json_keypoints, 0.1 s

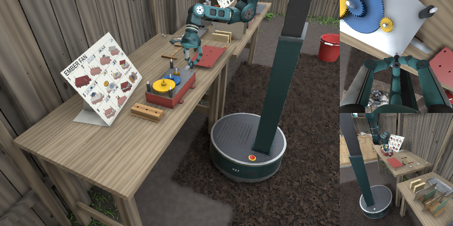R 307 306 941, -2 0 -100, -1 -100 0, 12, tips 0 -12 152, 12 7 152, -14 8 152. Base. Camera -153 1335 1543, 39 -66 -64, -88 -46 -6
{"arm": {"points": [309.1, 305.8, 1061.1, 307.3, 321.7, 941.1, 306.9, 289.8, 941.1], "thumb": [0.0, -12.4, 151.9], "index": [12.4, 7.2, 151.7], "middle": [-13.9, 8.0, 151.8]}, "base": [0.0, 0.0, 0.000]}

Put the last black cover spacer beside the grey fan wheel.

{"arm": {"points": [309.3, 306.8, 1055.1, 307.5, 316.8, 935.1, 307.2, 296.8, 935.1], "thumb": [0.0, -5.2, 148.3], "index": [2.4, 4.2, 146.7], "middle": [-3.8, 1.0, 145.9]}}
